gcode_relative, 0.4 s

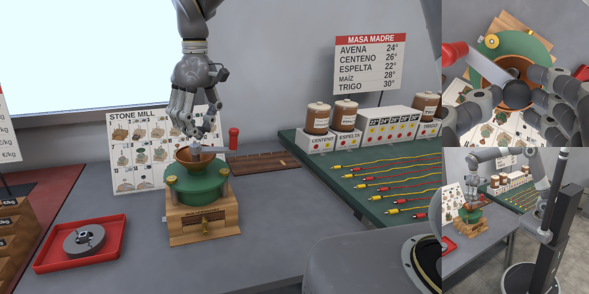R 509 295 305, -4 3 -100, -54 84 5, 31, tips 0 -26 175, 30 21 177, 0 28 178, -30 22 177. Base. Camera -80 323 533, 89 -13 -44, -16 -99 -3

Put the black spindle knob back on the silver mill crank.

G91 G1 X17.4 Y10.5 Z-15.3 A-0.1 B0.1 C0.0 S16.0
